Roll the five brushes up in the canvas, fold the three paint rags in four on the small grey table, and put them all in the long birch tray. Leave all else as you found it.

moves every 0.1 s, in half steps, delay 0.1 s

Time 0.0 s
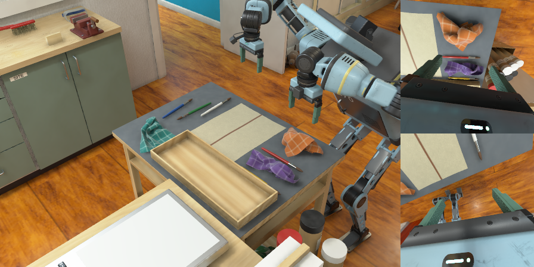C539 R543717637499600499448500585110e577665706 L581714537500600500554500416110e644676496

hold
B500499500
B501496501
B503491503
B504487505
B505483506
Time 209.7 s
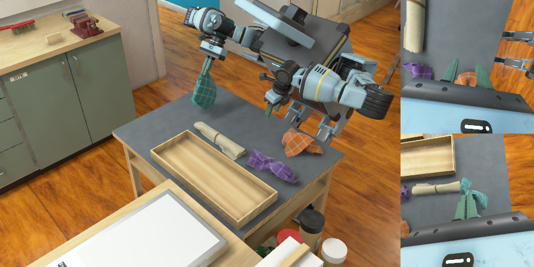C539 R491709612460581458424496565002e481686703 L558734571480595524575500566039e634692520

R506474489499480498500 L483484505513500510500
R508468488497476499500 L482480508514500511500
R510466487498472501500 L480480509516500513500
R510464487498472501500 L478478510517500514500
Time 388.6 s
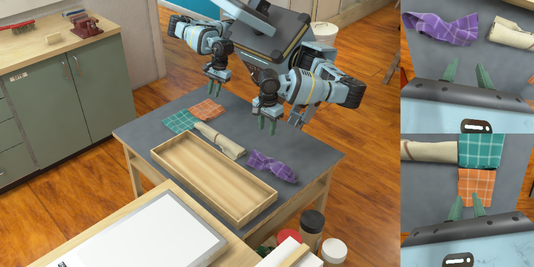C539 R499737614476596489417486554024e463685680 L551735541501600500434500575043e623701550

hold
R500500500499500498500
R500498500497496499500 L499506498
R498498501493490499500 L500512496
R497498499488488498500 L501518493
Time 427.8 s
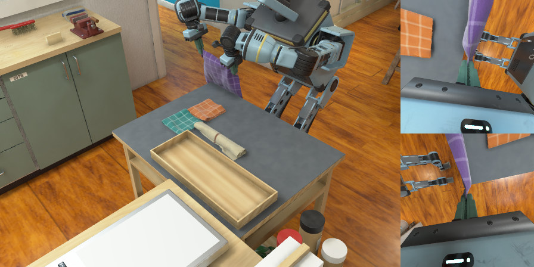C539 R487720681522597490425510435002e475697758 L525727640508594532572472563003e591695601

R475516478 L476516480494500502500
R474518481501500502500 L477516482493500505500
R476518480 L477518482493500505500
R479518481500500504500 L477520482495502504500
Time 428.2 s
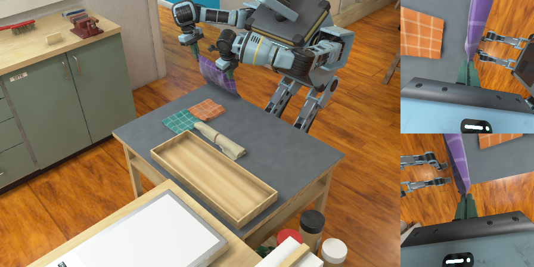C539 R482724676521597491425510435002e475699753 L520730635506596528573476564003e589696603

R479520481 L477520482495502504500
R477520482500500504500 L479520483493500503500
R479520481500500504500 L479520483491500504500
R479520483499500507500e502498488 L479520483493500505500
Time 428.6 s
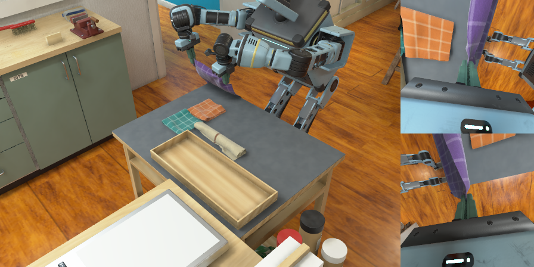C539 R477728671518598491425508434002e475701749 L514735631504597523574482565003e586697605

R479520483 L479520483493500505500
R479520483498500505500 L480520485493500505500
R479522481497500508500 L480520485492500506500
R477522482496500511500 L479522483490500507500
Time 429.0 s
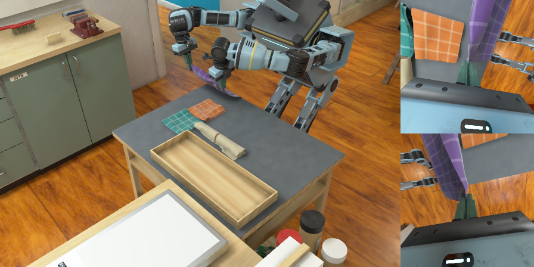C539 R473732668515598490425505434002e475701747 L511739627501598519575487565003e585699605

R479522483496500511500 L479522483491500508500
R479522483495500509500 L482522484492500508500
R482520484495500509500 L483520486492500506500
R485518487497500508500 L485516487492500506500
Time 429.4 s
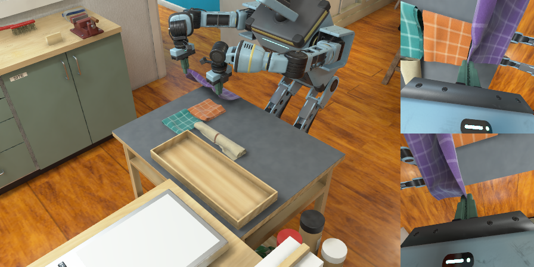C539 R468737664508599487425497434002e475703745 L506743624496599512575495566003e584700606

R489512490498500505500 L487512490
R493508494 L493506494497500503500
L499502498498500501500
hold
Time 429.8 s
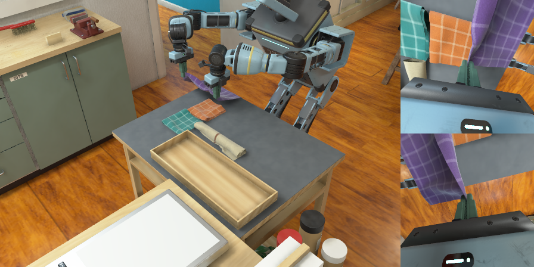C539 R466740662504599485425493434002e475704744 L504746621493599508575500566003e583701606

hold
hold
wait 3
R497496497498500501500 L497498497
R493494494497500503500 L493496494497500503500
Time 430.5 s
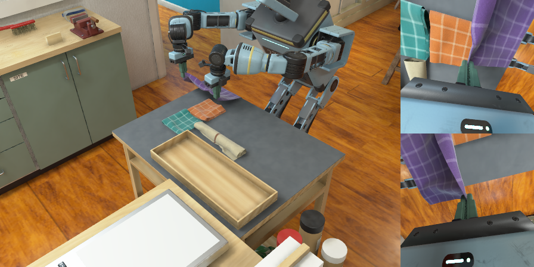C539 R466740662504599485425493434002e475704744 L504746621493599508575500566003e583701606

R490492491497500503500 L491492493496500506500
R488492488497500503500 L490490491496500506500
R486490489496500506500 L487490490495500504500
R486490489496500506500 L488490492495500504500
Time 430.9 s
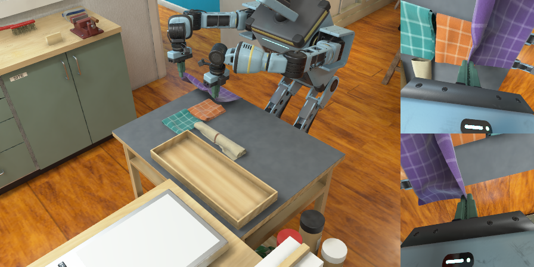C539 R463738660502599483425490435002e476704743 L502744619490599505575504566003e583700606

R489492490495500504500 L491492493495500504500
R492494492 L493494494498500505500
L496496495499500503500
L499498498
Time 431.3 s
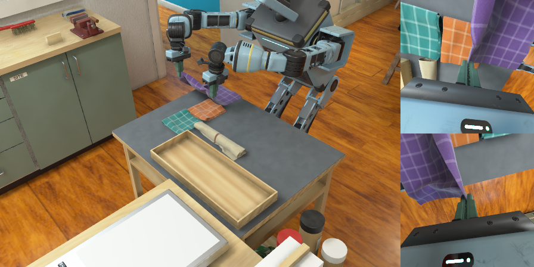C539 R461737658499598480425486435002e476703742 L500743618487599503575508566003e583699607

R500500500
hold
hold
hold
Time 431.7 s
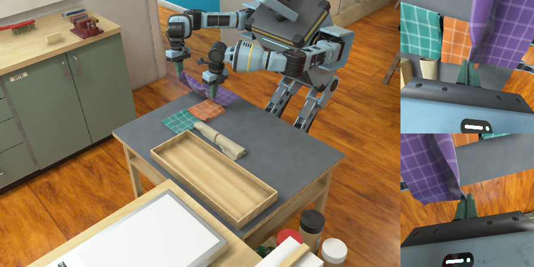C539 R461737658499598480425486435002e476703742 L500743618487599502575508566003e583699607

hold
hold
hold
hold
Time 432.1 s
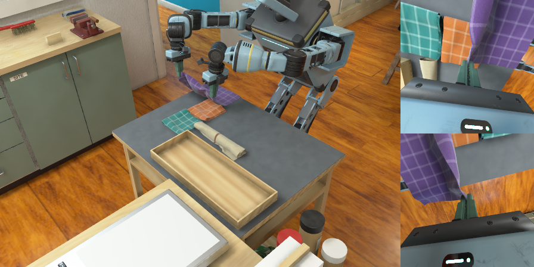C539 R461737658499598480425486435002e476703742 L500743618487599502575508566003e583699607

hold
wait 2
R507502512499500507500e496492517 L508502508497500499500
R515504524499502513500 L514504518493500499500
R522504536501502517500 L522504525489500496500
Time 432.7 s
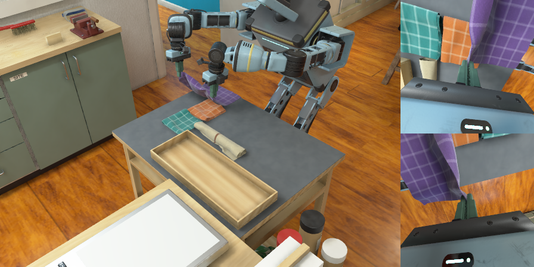C539 R462737659497598480426485435002e476702744 L501743619487599502575509566003e583699607

R529506542500502520500 L526504530489500496500
R532508543500502520500 L528506529489498496500
R533508540500502520500 L528506529492498497500
R533508536499502513500 L526506526495500498500e509486496
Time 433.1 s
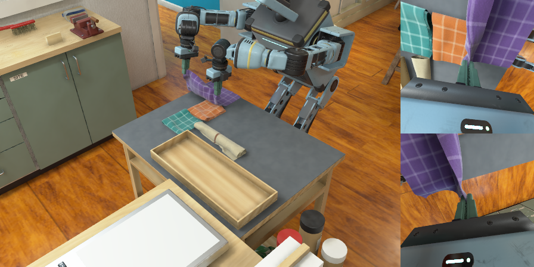C539 R467738667483596480427474436002e474702754 L506744625490599494575512565003e584697606

R533510531497502508500 L527508521
R532510529496500506500 L527508521500500500500
R534510527495500504500 L525508522
R534510527495500504500e501500528 L524508520
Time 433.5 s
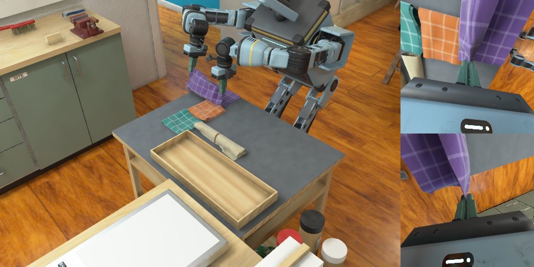C539 R474740674474594478429466438002e474703761 L511746630490599491575513565003e587695605

R531512526495500504500e502496530 L523508518498500501500
R527516523495500504500e501504523 L521512517500500500500
R524522520497500503500 L518516516
R521526517497500503500 L516520513501500497500
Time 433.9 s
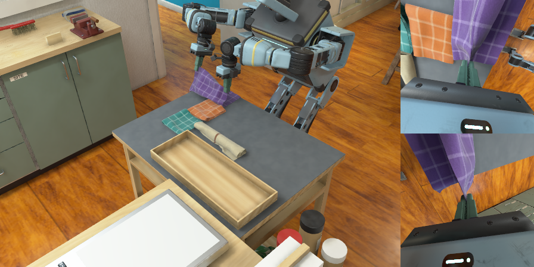C539 R481743680471592474430461440002e474703767 L516748634490599491575513565003e589696603

R521530517497500503500 L516522513503500497500
R518530516496500506500 L514522511
R517528514 L511522510503500497500
R514530511497498503500 L510524509
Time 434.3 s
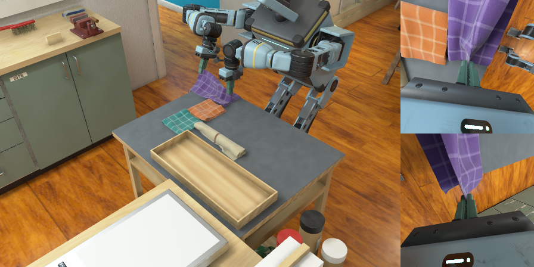C539 R485749684468590472432457441002e474706771 L520752637492599493575511565003e590698602

R509532507495498504500 L508524508503500497500
R507532506495500504500 L504524505503500497500
R507528506497500503500 L503522503503500497500
R505526507499500503500 L503518503503500497500
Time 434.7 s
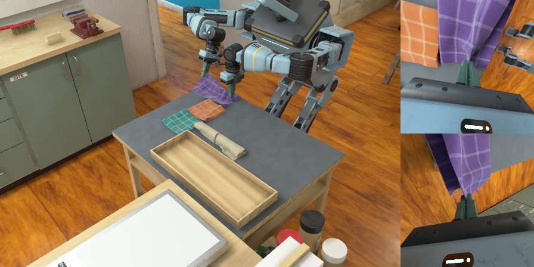C539 R487756686465588469434453442002e474710773 L521757639494600495575508566003e589701601

R504520505499500503500 L503514503503500497500
R503512501 L503510501
R502504499498500501500
hold
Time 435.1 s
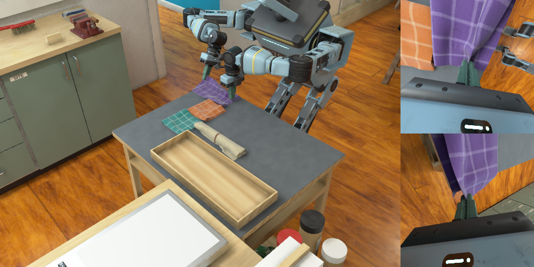C539 R488760687464588468434452442002e474713773 L522761639496600497575505566003e589703601

hold
L500502500500500500490
L500504500505500496500
L502506499508500492510
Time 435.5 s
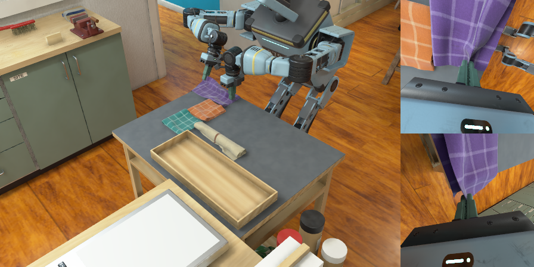C539 R489760687464587468434451442002e474713774 L522761639496600497575505566003e589703601

L503506501504500494506
L503502503501500497510
L504500505
L506500504500500500510
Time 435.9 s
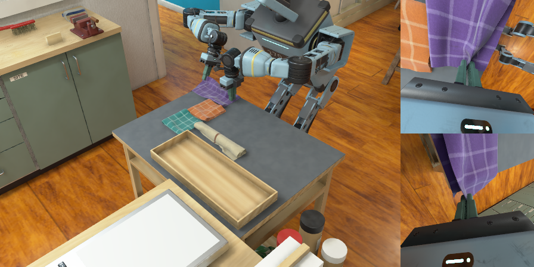C539 R488760687464587468434451442002e474713773 L522762640500600500575500566011e588704601

L506500504
L506500504500500500506
L504500505
R500500500500500500508 L507500506500500500507
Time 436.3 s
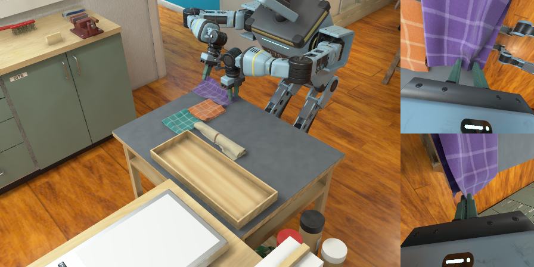C539 R488760687464587468434451442002e474713774 L524762640500600500575500566027e589704601

R501500502 L507500506
R504498505500500500510 L506500504500500500507
R507496506 L506500504
R508496508500500500510 L506500504500500500506
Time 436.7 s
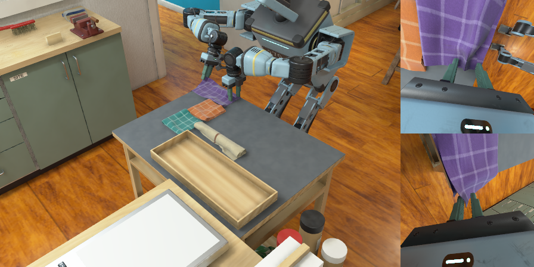C539 R489760687464587468434451442020e474712774 L525762642500600500575500566041e589704600

R508496508 L506500504
R508496508502500499503 L506498504500500500503
R510496509503500497500e501490502 L505488502
R511496510506500493503e502488499 L502478499
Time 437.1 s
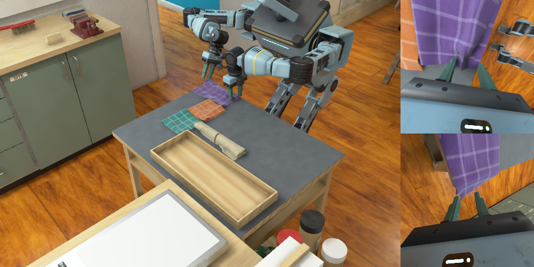C539 R491759689464588468434452442033e474712774 L526762643500600500575500566050e590704600

R511496510508500492500 L503470497
R508492509508500492500 L505466496
R505484511 L506462493
R499474513501500497500 L505458491
